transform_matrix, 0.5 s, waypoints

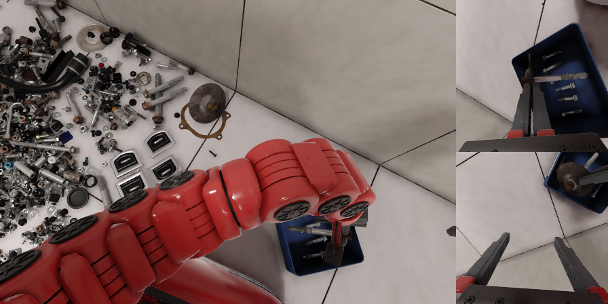R 448 -396 261, 8 -5 -100, 59 81 1, 80. L 428 -228 138, -8 -42 -91, -22 89 -39, 3. Camera 319 -5 728, 28 9 -96, 38 -92 2
right matrix: -0.804 0.589 0.083 0.448 0.586 0.808 -0.054 -0.396 -0.099 0.005 -0.995 0.261; gripper: 0.080
left matrix: -0.971 -0.225 -0.078 0.428 -0.173 0.893 -0.415 -0.228 0.163 -0.390 -0.906 0.138; gripper: 0.003

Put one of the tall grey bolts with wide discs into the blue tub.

left matrix: -0.972 -0.223 -0.077 0.427 -0.172 0.894 -0.413 -0.227 0.161 -0.388 -0.907 0.099; gripper: 0.000
